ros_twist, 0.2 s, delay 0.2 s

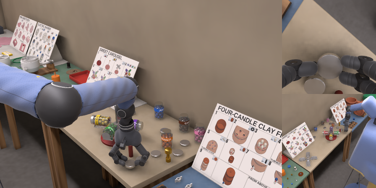R 627 -518 25, 5 4 -100, -61 79 0, 36, tips 0 -30 158, 15 28 160, -15 28 160. Base. Camera -5 -1582 899, 50 76 -41, 82 -57 -5

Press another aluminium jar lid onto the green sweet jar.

twist: {linear: {x: -0.027, y: 0.053, z: 0.045}, angular: {x: 0.42, y: -0.57, z: -0.01}}
gripper: {position: 0.021}
thumb: {thumb_x: 0.000, thumb_y: 0.005, thumb_z: -0.004}
index: {index_x: 0.000, index_y: -0.005, index_z: 0.000}
middle: {middle_x: 0.000, middle_y: -0.006, middle_z: -0.005}
cmd_vel: {linear: {x: 0.000, y: 0.000}, angular: {z: 0.00}}
